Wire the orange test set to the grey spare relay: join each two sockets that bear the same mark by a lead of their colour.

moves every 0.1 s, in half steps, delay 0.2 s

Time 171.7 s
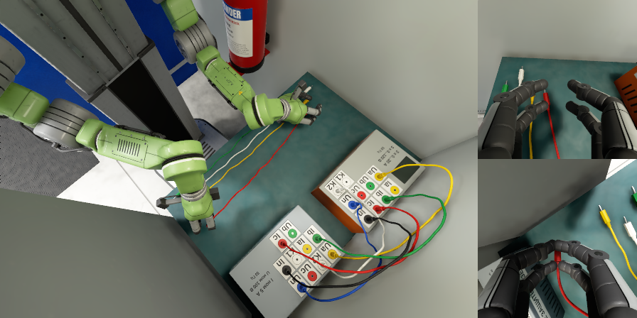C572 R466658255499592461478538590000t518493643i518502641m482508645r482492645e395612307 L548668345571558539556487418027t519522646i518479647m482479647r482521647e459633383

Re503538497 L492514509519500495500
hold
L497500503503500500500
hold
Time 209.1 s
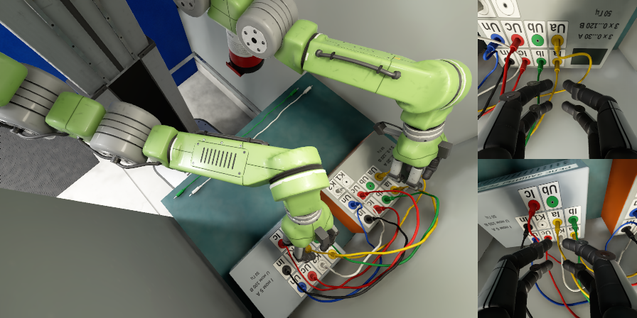C572 R531634241526587458585500553013t518486646i518515647m482515647r482485647e441592291 L593634278536585461575499567013t518515647i518486647m482485646r482515646e508587347

hold
hold
hold
R496488501501492504500 L497488503504506499500
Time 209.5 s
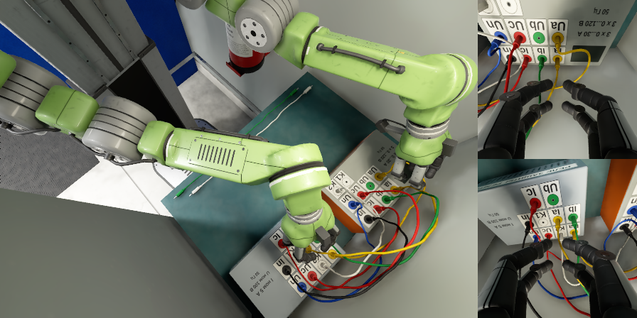C572 R530633241526587458585500553013t518486646i518515647m482515647r482485647e441589291 L593632278536585461575499567013t518515647i518486647m482485646r482515646e507585347

R493478503500484510500t500499500i500501500m500501500r500499500 L497480505510512500500t500501500i500499500m500499500r500501500
R488476504501476514500 L495478509516520497500
R484482505502470519500t500498500i500502500m500502500r500498500 L491482515520526496500t500502500i500498500m500498500r500502500
R478486508501468520500t500498500m500501500 L486488521522528495500
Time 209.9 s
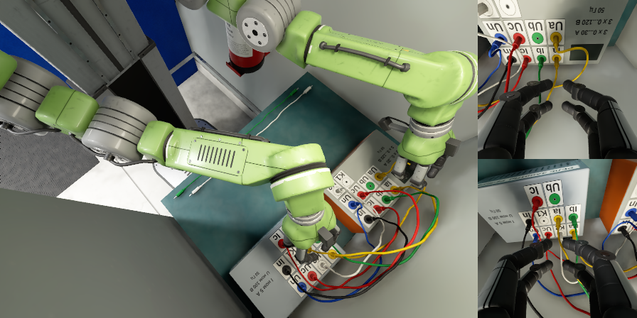C572 R530630241525588459581503558013t518486646i518515647m482515647r482485647e442588291 L593630278534586462577497563013t518515647i518485647m482485646r482515646e508583347

R473492511501468520500t500497500i500502500m500502500r500498500 L477492532522528495500t500502500i500497500m500497500r500502500
R463498517499470521500i500502500 L462498549523528494500m500498500r500502500
R454498522499470521500t500498500i500503500m500503500r500498500 L452496562523530494500t500502500i500497500m500497500r500503500
R445498527499470521500t500498500r500498500 L444498574523530494500t500502500
